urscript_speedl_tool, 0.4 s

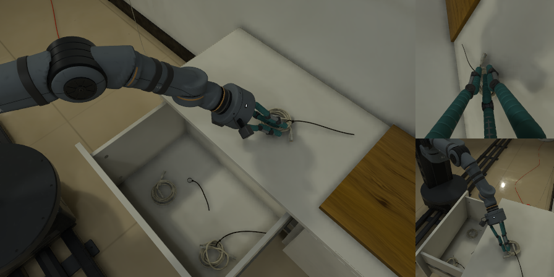R 180 695 444, 78 62 3, -29 40 -87, 15. Camera 1000, -2 86 51, 100 2 0

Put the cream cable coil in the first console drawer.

speedl(in_tool([0.086, -0.023, -0.103, -0.01, 0.00, -0.01]), a=5)
rq_move(238)
